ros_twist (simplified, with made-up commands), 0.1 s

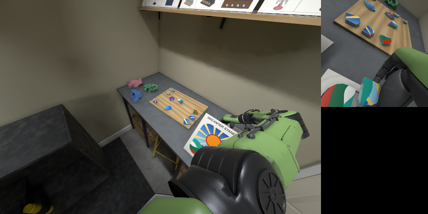R 160 -702 60, 0 2 -100, 100 0 0, 27, tips 15 18 124, 15 75 125, 6 45 63, -10 43 55. Base. Head -40 45. Camera 112 -56 723, 54 -45 -71, -64 -77 0

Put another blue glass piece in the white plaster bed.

twist: {linear: {x: -0.017, y: -0.003, z: -0.013}, angular: {x: 0.00, y: 0.00, z: 0.00}}
gripper: {position: 0.012}
thumb: {thumb_x: 0.000, thumb_y: 0.000, thumb_z: 0.000}
index: {index_x: 0.000, index_y: 0.000, index_z: 0.000}
middle: {middle_x: 0.000, middle_y: 0.000, middle_z: 0.000}
ring: {ring_x: 0.000, ring_y: 0.000, ring_z: 0.000}
cmd_vel: {linear: {x: 0.000, y: 0.000}, angular: {z: 0.00}}
head: {pan: 0.00, tilt: 0.00}
